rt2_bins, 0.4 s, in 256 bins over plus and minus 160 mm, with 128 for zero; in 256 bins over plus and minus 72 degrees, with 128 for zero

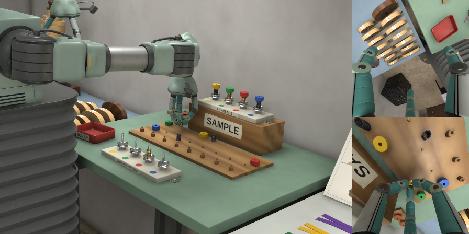R 611 -87 43, 0 0 -100, -49 87 0, 7, tips 0 -12 146, 11 6 146, -10 6 146. L 382 232 260, 0 0 -100, 0 -100 0, 142, tips 0 82 147, 71 -41 147, -71 -41 147. Base. Camera -494 -1268 559, 64 70 -30, 75 -66 4

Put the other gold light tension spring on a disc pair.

0 85 111 164 128 128 128 255 128 128 128 128 128 128 128 128 128 128 128 128 128 128 128 0 128 128 128 128 128 128 128 128 128 128 128 128
